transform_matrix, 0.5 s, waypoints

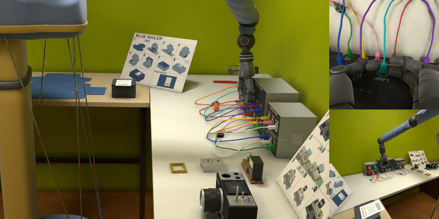R 846 -183 93, 4 -18 -98, 19 97 -17, 23, tips 0 -24 160, 15 22 160, -15 22 160. Base. Camera 90 -1874 640, 21 93 -31, 98 -22 3
matrix: -0.981 0.192 0.039 0.846 0.182 0.967 -0.179 -0.183 -0.072 -0.168 -0.983 0.093; gripper: 0.023; thumb: 0.000 -0.024 0.160; index: 0.015 0.022 0.160; middle: -0.015 0.022 0.160
base: 0.000 0.000 0.000

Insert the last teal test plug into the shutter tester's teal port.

matrix: -0.982 0.183 0.039 0.846 0.173 0.968 -0.180 -0.181 -0.071 -0.170 -0.983 0.101; gripper: 0.036; thumb: 0.000 -0.033 0.158; index: 0.015 0.032 0.160; middle: -0.015 0.032 0.160
